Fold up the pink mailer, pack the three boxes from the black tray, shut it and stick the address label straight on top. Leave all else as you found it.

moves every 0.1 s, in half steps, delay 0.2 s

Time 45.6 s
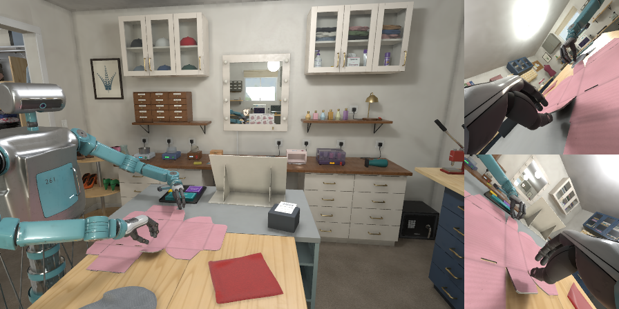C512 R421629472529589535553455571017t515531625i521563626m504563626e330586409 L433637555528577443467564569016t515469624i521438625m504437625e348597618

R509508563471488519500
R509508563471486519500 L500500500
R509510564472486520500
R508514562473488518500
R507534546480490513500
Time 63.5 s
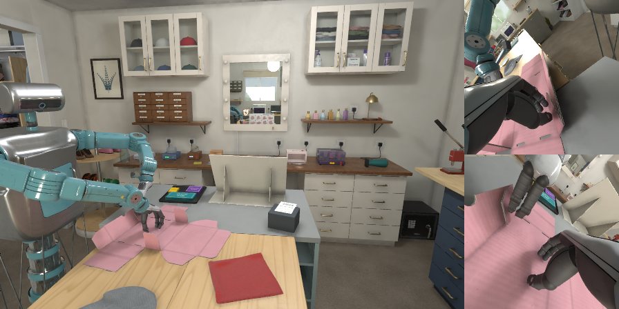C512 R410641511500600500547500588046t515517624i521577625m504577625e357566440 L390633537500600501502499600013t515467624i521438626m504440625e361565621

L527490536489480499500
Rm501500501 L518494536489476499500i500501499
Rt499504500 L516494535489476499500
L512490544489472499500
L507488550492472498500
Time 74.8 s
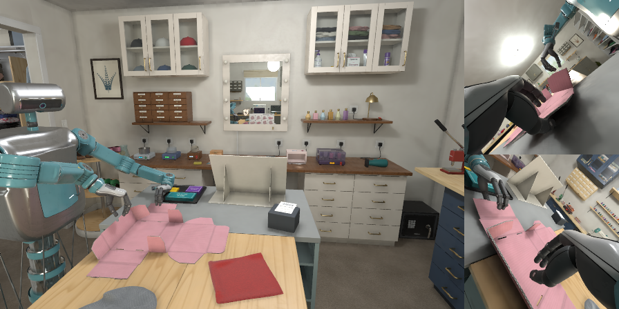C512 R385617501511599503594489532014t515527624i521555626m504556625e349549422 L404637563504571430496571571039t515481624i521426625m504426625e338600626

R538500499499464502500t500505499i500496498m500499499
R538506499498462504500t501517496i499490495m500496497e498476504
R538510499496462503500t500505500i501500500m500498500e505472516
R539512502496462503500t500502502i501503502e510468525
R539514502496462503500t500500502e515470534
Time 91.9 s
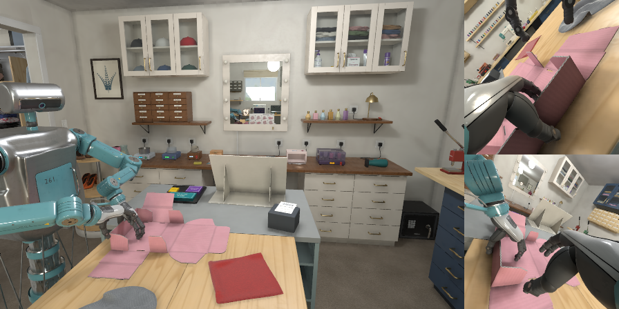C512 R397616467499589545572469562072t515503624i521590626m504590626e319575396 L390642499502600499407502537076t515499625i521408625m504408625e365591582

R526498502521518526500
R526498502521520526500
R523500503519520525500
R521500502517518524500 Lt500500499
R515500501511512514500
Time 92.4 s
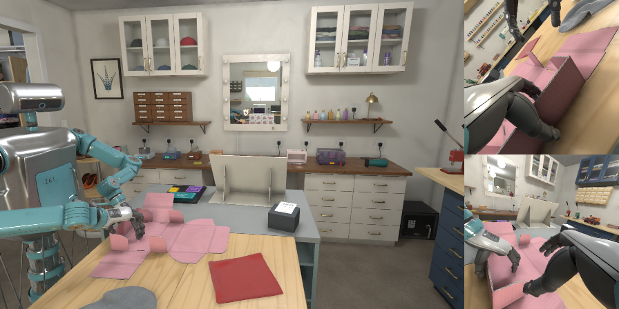C512 R401615468489579561586477545072t515503624i521590626m504590626e322576398 L390642499502600500407502537076t515499625i521408625m504408625e365591582

hold
Lm500487500
hold
hold
Lt499500501m500487501
R505504498
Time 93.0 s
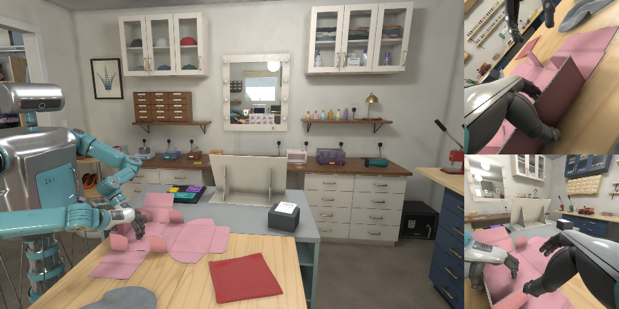C512 R403614469487574566591482537072t515503624i521590626m504590626e323577399 L390642499502600500407502537076t515499624i521408625m504407624e365591582

R508506497
hold
Lt500499500m501488502
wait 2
R512500499510508512500
R520500501518516522500 Lt501499500
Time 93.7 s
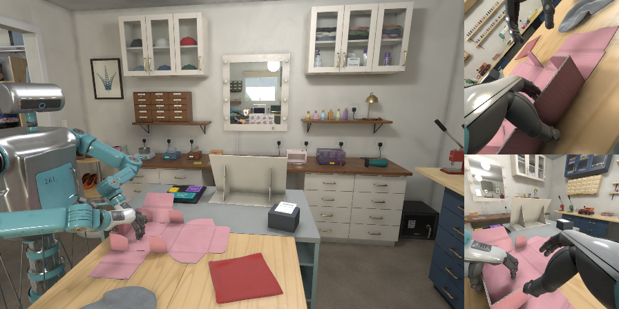C512 R404615469487574566591482537072t515503624i521590626m504590626e323577400 L390642499502600500407502537076t515499624i521408625m504407625e365591582

R523500503521518526500
R523500503521518526500
R523500503521520526500
R523500503519520525500
R522500504519520525500e509494504
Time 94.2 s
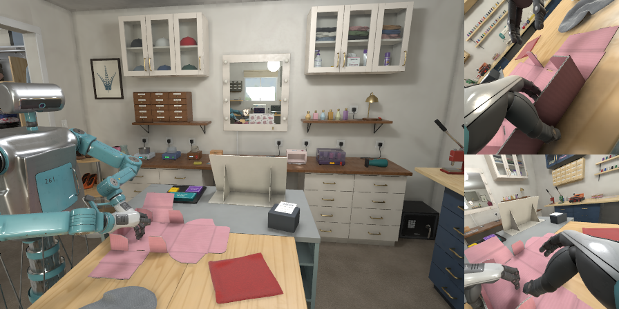C512 R408613470484559579597496522072t515503624i521590626m504590626e325578401 L390642499502600500407502537076t515498624i521408625m504407625e365591582

R523500503519520525500
R521500502521520526500
R521500503521520526500 Lm500487502
R521500503519518525500 Lt499500500
R522500504519518525500
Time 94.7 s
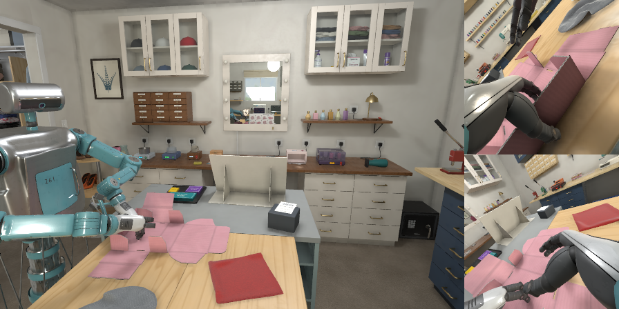C512 R413612472488540591598517505072t515503624i521590626m504590626e327578403 L390642499502600500407502537076t516498624i521408625m504407625e365591582

R521500503521520526500
R523502503521520526500
R537508502517518524500
R550520502514516520500
R565542503510510512500
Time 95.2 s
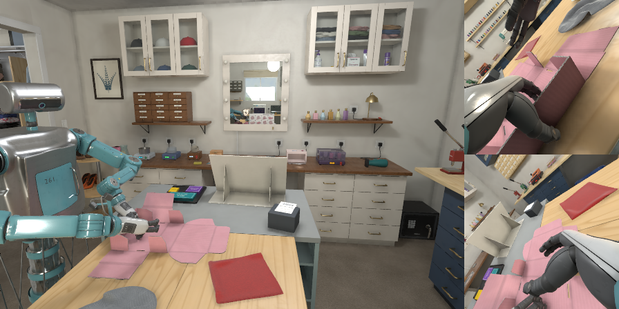C512 R418611473498521598592540494072t515503624i521590626m504590626e329578404 L390642499502600499407502537076t515498624i521408625m504408625e365591582

R568566502 Lt500501500m501487501
R542590505
R513598509
R500568504
R502528501 Lt500500501
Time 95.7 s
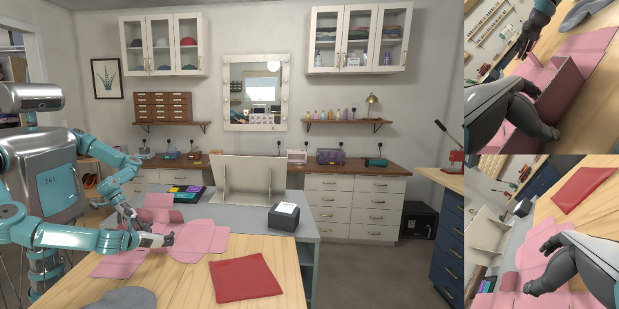C512 R431626475502515599588547492072t515503624i521590626m504590626e339587420 L390642499502600499407502537076t515499624i521408625m504408625e365591582

hold
hold
Li500503500m500494501
R501502498 Lt501494500i500506500m500501500
R494502499 Li500505501m500502500
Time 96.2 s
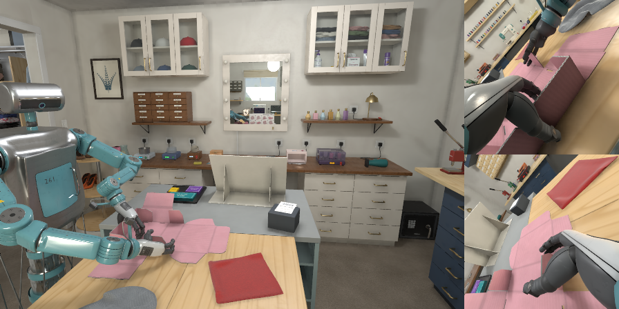C512 R431631475502515599588546491072t515503624i521590626m504590626e340591424 L390642499502600499407502537077t515500625i521408625m504407625e365591582

R484502501
R481500502
R484496501502500501500
R486490502503500499500
R483486503504502497500
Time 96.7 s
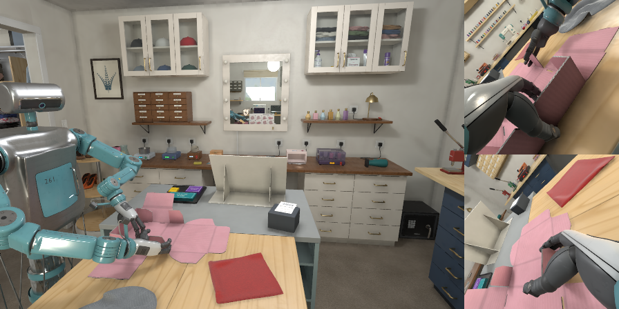C512 R427631475502516599588546491073t515503624i521590626m504591626e337592420 L391642499502600499407502537070t516496625i521411626m504409625e365591583

R482482505504504495500m500496500 Lt499500500i500501500
R480480504506504496500m499494500 Lt499502500i500499500
R477478506506504496500m499493500 Lm500499501
R472480506506504496500m498492500 Lt500502500
R466480506504504495500m498491500 Li500498500
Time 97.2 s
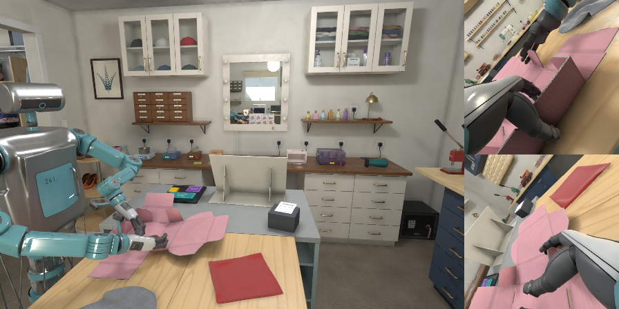C512 R423625476506512599590543490075t515503624i521590626m505595625e331591414 L391642499502600499407502537072t515498625i521412626m504409625e365591583

R461482507504504495500m497490500 Lt500501500
R458488508502504496500m497490500
R454496508497502496500
R449504508495500491500m497493500
R446512509494500486500
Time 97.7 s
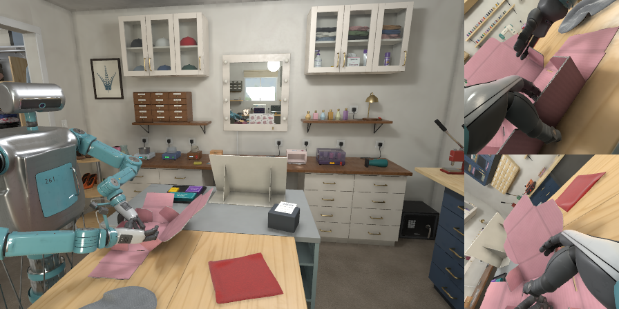C512 R414619478510509599592537487072t515503624i521590626m505590625e323591406 L391642499502600499407502537075t515500624i521411625m503409625e365591583

R449518508495502484500m497496501
R455522509495502482500m497498501
R468524506495500478500m498500501
R480526504494500471500m498501500 Lt500501500
R490526502495500469500m499501500
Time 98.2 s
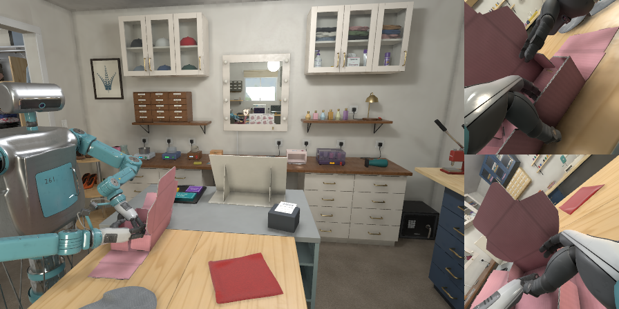C512 R401621480514514598597517484070t515503624i521590626m503586626e309598404 L391642499502600499407502537075t515501624i521411625m503409625e365591583

R493524501496500471500m499501499
R496522500496500476500m499501499e471550546 Lt500499500
R498520499498500481500m499501500e480536537 Lt500498500
R499518497499502488500
R500516500500502496500m499500500
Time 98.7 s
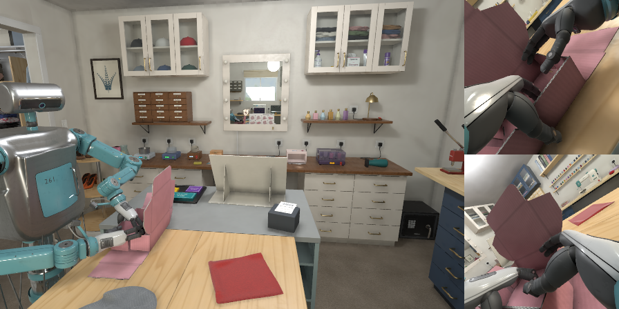C512 R399625481517514597598490484072t515503624i521590626m504590625e300613415 L391642499502600499407502537076t515501624i521411625m503409625e365591583

R500514500
hold
Rt498504500i500496500m499495500
Rm500495500 Lt500501500
Rt498504500i500496500
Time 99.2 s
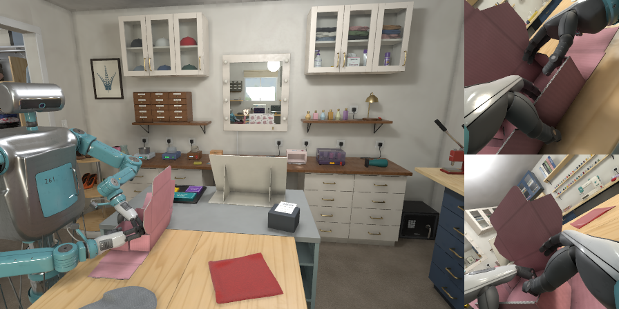C512 R398626481518514597598487484071t517505625i521589626m504591625e299615417 L391642499501600499407502537075t515500624i521411625m503409625e365591583

Rt498504500i500496500m499495500
Ri500496500
Rt498503500m499495501
Rt498503500i500498500m499499500
R503510499t498514498i500491499m499495499
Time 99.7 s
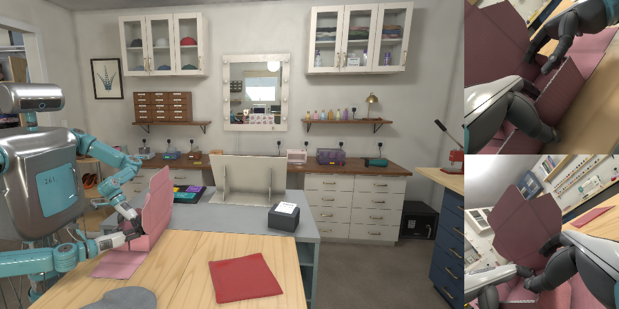C512 R398626481518514597598487484061t518509625i521583626m505586625e299615417 L391642499501600499407502537076t515501624i521411625m503409625e365591583

Rt499524496i500485498m499491498
Rt499524496i500485498m499488499
Rt499509499i500496500m499493500
Rt499495502i500504501m499498501
Rt498488502i500508501m499502500
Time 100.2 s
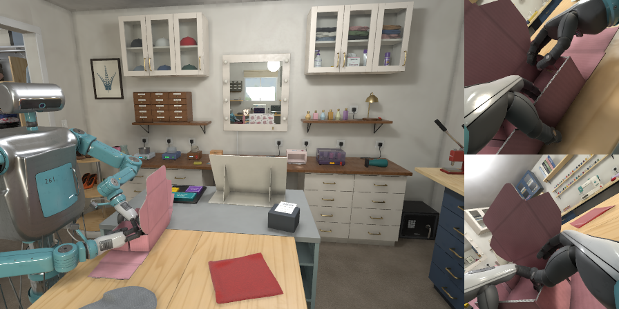C512 R398626481518514597598487483025t517533621i521567624m505578624e298615417 L391642499501600499407502537076t515501624i521411625m503409625e365591583

Rt498488501i500507500m499502500
Rt498490501i500506500m499502500 L496500505
Rt499492501i500505501 L487458503505498509500
Rt498493501m499501501 L484416501t500497500
Rt498495500i500502500 L480394499i500498500e523450494
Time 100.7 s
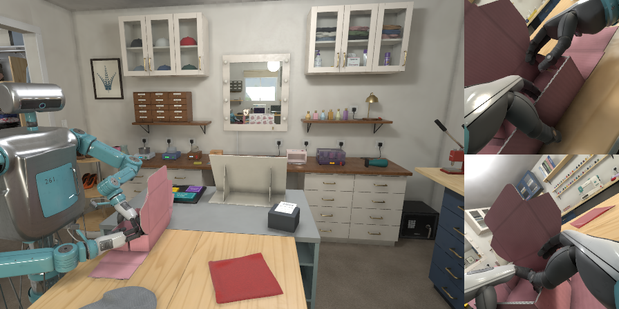C512 R399626481518514597598487483044t517520624i521577625m505580625e299615417 L390641500500600500407499537077t515501624i521410626m504407625e365591583

Rt498496500i500501500 L483396507t500498500e523446498
Rm499500500 L485400522e518450509
Rt498497500i500501500 L490416547
L495440578
Ri500501500 L497460597
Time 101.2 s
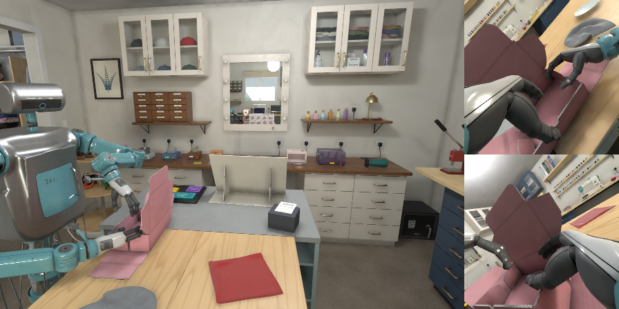C512 R399626480518514597598487484052t518515625i521581626m505582626e299615417 L385612504498600500407498537076t515499624i521408626m504408626e370578586

Rt497498500 L499466602
L504474596496504498500t500494500i500504500m500505500
Rt497498500 L510484588490514493500e456488617
L516496572486522488500t500494500i500504500m500505500
L519504556482524487500t500499500i501500500m500500499
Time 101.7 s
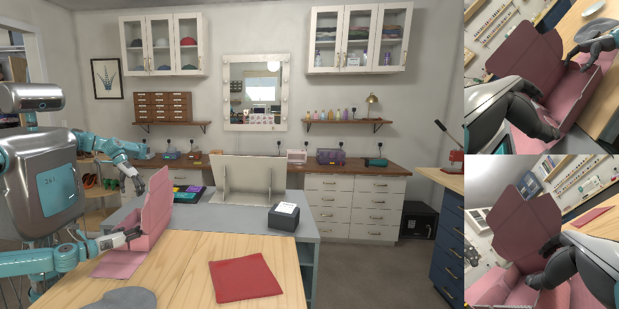C512 R399626480518514597598487484053t518514625i521581626m505583626e299615417 L385604527500600498408500539070t515496624i521410626m504411626e367575606

L520508545480526486500t500492500i500505500m500503499
L519510543479526483500t500499500i500502500m500501500
L520512541479526483500t500495500i500503500m500502500
L520512541480528486500t500503500i500500499
L520510541478528485500i500500499
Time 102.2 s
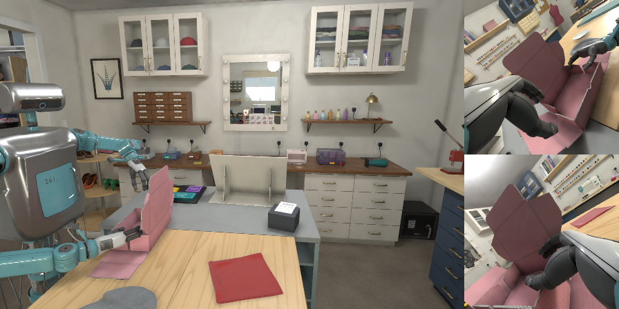C512 R399626481518514597598487484053t518514625i521581626m505583626e299615417 L391605542512597478423523559060t515489624i521415626m504414625e345574636

L520510541478528485500i500499500
L517510537480526486500
L515508532484520488500
L515506528485516490500
L515508528487516491500
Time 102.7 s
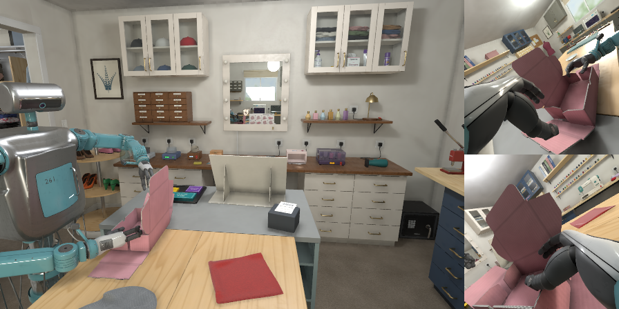C512 R399626481518514597598487484054t518514625i521581626m505583626e299615417 L395607550516590459441542569062t515492624i521414625m504415625e334569645

L517508529487518489500
L517508529486518488500
L517508529484522488500
L519508534480524486500
L522508537479526483500
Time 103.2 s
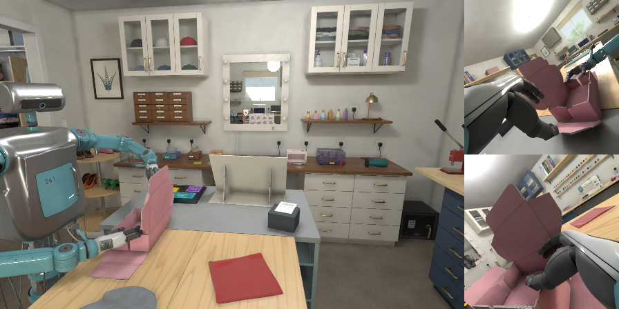C512 R399626481518514597598487484054t518514625i521581626m505583626e299614417 L400609559516581444459557571062t515492624i521414625m504415625e329574647

L523510540479526483500e508562470
L523514540479528483500e518566460
L523520540478528485500e529562450
L519540538484522488500e533558443
L513572533491514491500e526558437
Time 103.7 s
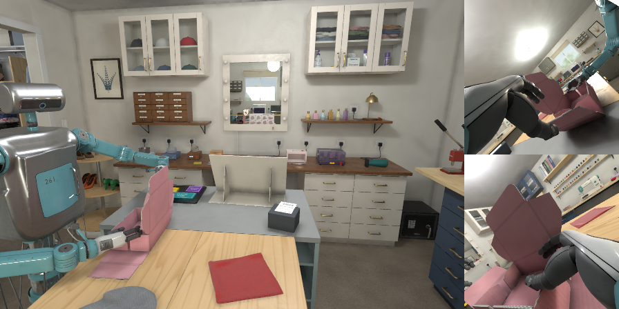C512 R399626481518514597598487484054t518514625i521581626m505583626e299615417 L405611568513568427483574565062t515492624i521414625m504415625e330587641

L505594512497508496500e522550442
L500598478e518542449
L499574466e511528463
L499536479502500501500
L501508494
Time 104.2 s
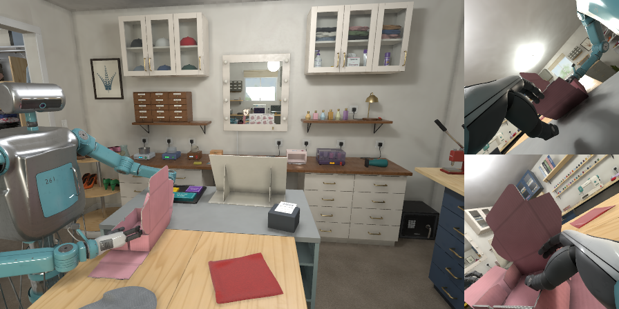C512 R399626481518514597598487484054t518514625i521581626m505583626e299615417 L407631570509561421493579561062t515492624i521414625m504415625e337601626

hold
hold
hold
L506502487500512500500
L510498471498520499500
